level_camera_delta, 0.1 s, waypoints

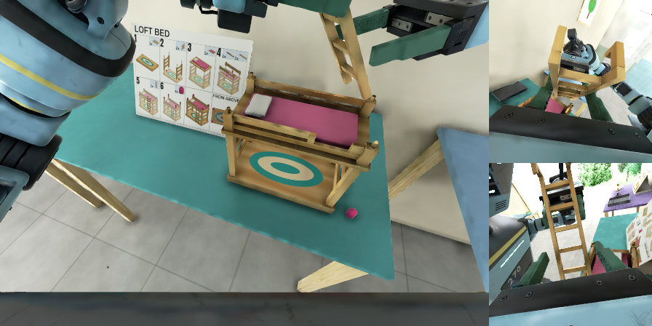R 151 111 283, -96 23 -16, -14 12 98, 87. L 87 66 280, 97 21 10, 13 -14 -98, 61. Base. Head 0 53. Camera 505, 0 80 60, 100 0 0

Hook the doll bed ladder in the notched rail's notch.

R540490500500501499500 L490510480483495504491 B501500500 E505499
